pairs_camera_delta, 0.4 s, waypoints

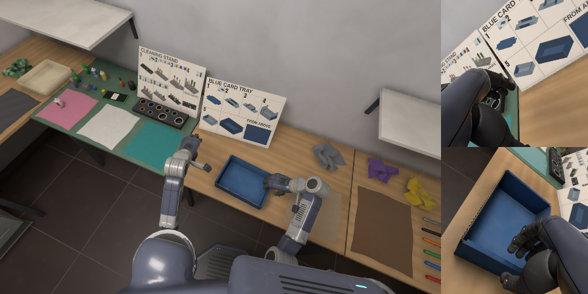R 234 205 941, -7 49 87, -85 -48 21, 28, tips 15 25 124, 21 68 125, 4 69 125, -13 69 121, -27 71 109. L -110 20 929, 1 26 97, -22 94 -25, 93, tips 15 7 124, 21 -101 125, 4 -101 125, -13 -101 122, -28 -100 104. Base. Camera 1004, 5 -50 -86

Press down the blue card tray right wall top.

R: position x=+14 y=+3 z=+1 rotation rx=-0.3 ry=-0.9 rz=-3.0 grip=+1 thumb thumb_x=+0 thumb_y=-1 thumb_z=+0 index index_x=+0 index_y=+0 index_z=+0 middle middle_x=+0 middle_y=+0 middle_z=+0 ring ring_x=+0 ring_y=+0 ring_z=+0 little little_x=+0 little_y=+0 little_z=+0 | L: position x=-6 y=-1 z=-2 rotation rx=+0.2 ry=-2.1 rz=-3.5 grip=+3 thumb thumb_x=+0 thumb_y=+2 thumb_z=+0 index index_x=+0 index_y=-1 index_z=+0 middle middle_x=+0 middle_y=-2 middle_z=+0 ring ring_x=+0 ring_y=-2 ring_z=+0 little little_x=+0 little_y=-2 little_z=+0
